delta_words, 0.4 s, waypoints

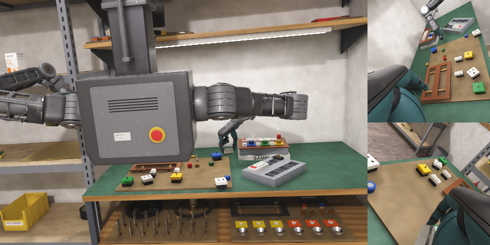R 176 445 1396, 0 100 1, -97 0 -25, 26, tips 15 17 125, 15 72 125, 7 45 63, -10 43 56. L -489 209 1311, -1 100 1, -92 0 -40, 96, tips 15 12 123, 21 -106 124, 4 -106 125, -13 -107 122. Base. Camera 538, -2 21 98, 100 8 0

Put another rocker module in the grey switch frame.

R right 33 up 3 near 46 tipnear 11 cw 14 tipright 1 close 15t501515497i501485497m500500501r500499501 L right 0 ccw 1 B500499500
